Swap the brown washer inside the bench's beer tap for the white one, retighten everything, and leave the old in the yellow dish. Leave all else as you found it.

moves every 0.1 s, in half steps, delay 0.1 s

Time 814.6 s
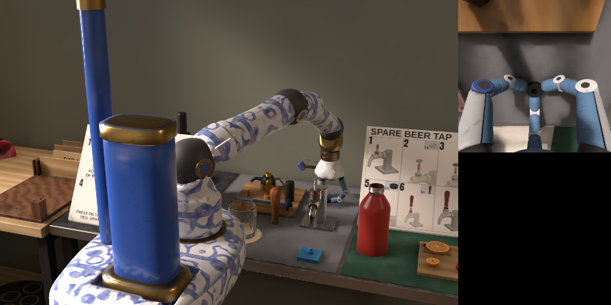C521 R582704677500600500575500566023t500479632i517510632m485509633e542607615

Rt500504498i495497497m504498497
hold
Rm503498498
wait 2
R500486500
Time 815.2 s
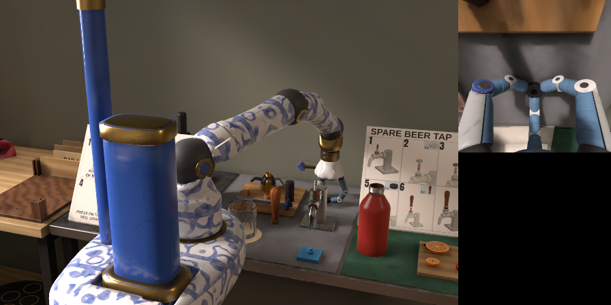C521 R582704677500600500575500566021t500480632i516509632m485508632e542608615

R500470500500498500500
R500454500502482500500
R500444498502462500500
R499428496503440496500
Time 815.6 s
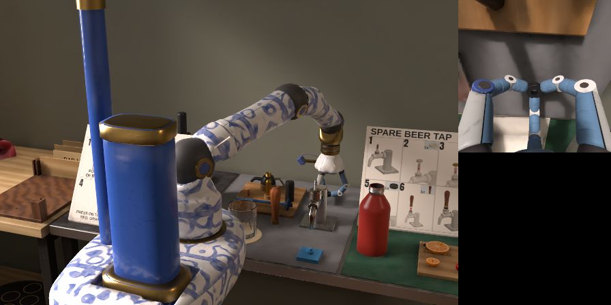C521 R582697677500600501569499572021t500480632i516509632m485508632e542604614

R497416491505422493500i495497497m504497497
R494412487506410489500t500504498i494497497m505497497
R495414483506406487500
R492420478502404486500e502436440
